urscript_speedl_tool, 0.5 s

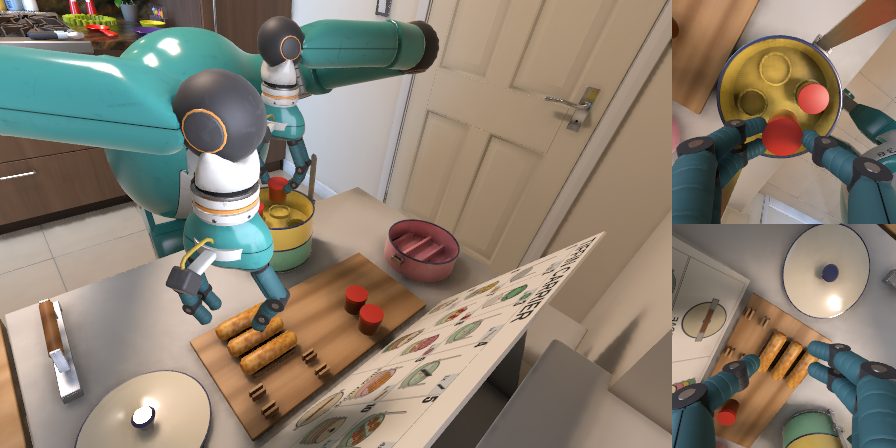R -81 338 279, 0 100 -1, -97 0 23, 45, tips 0 -32 145, 12 31 147, -12 31 146. L -72 329 595, 0 100 0, -96 0 27, 32, tips 0 25 145, 12 -24 146, -12 -24 146. Camera 1283, 7 57 82, 99 -12 0

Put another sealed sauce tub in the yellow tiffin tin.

speedl(in_tool([0.000, 0.000, 0.000, 0.00, 0.00, 0.00]), a=5) # right
rq_move(162) # right
set_thumb([0.000, 0.000, 0.000]) # right
set_index([0.000, 0.000, 0.000]) # right
set_middle([0.000, 0.000, 0.000]) # right
speedl(in_tool([-0.040, 0.008, 0.055, 0.00, 0.00, 0.00]), a=5) # left
rq_move(221) # left
set_thumb([0.000, 0.000, 0.000]) # left
set_index([0.000, 0.000, 0.000]) # left
set_middle([0.000, 0.000, 0.000]) # left
